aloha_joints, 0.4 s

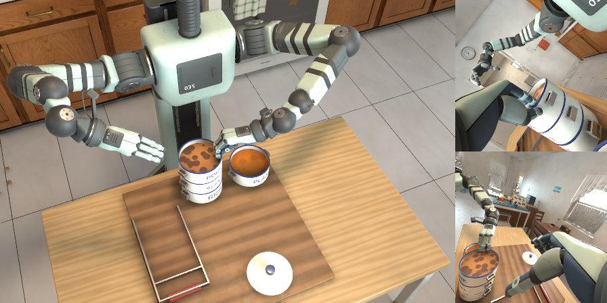R joints 154 66 59 93 55 -57 -63, 432 -250 349, -18 50 -85, 75 63 21, 81, tips 13 -10 103, 18 89 104, 3 90 105, -11 90 102. L joints 118 39 59 115 -1 -31 -90, 383 -36 170, -7 -48 -87, 20 85 -49, 0, tips 14 -32 104, 18 -46 107, 6 -43 105, -10 -47 102. Torso joints 695. Base. Camera 1158 -342 1239, -56 24 -79, 38 92 1
[2.065, 0.676, 1.022, 2.014, -0.025, -0.538, -1.566, 0.00, 0.014, -0.032, 0.104, 0.018, -0.046, 0.107, 0.006, -0.043, 0.105, -0.010, -0.047, 0.102, 2.686, 1.149, 1.029, 1.626, 0.967, -0.998, -1.099, 1.00, 0.013, -0.010, 0.103, 0.018, 0.089, 0.104, 0.003, 0.090, 0.105, -0.011, 0.090, 0.102, 0.695, 0.000, 0.000, 0.000]

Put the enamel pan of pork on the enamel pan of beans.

[2.062, 0.679, 1.022, 2.011, -0.028, -0.542, -1.566, 0.15, 0.014, -0.025, 0.103, 0.019, -0.055, 0.105, 0.005, -0.051, 0.105, -0.010, -0.055, 0.102, 2.685, 1.148, 1.029, 1.625, 0.967, -0.999, -1.100, 1.00, 0.013, -0.010, 0.103, 0.018, 0.089, 0.104, 0.003, 0.090, 0.105, -0.011, 0.090, 0.102, 0.695, 0.000, 0.000, 0.000]
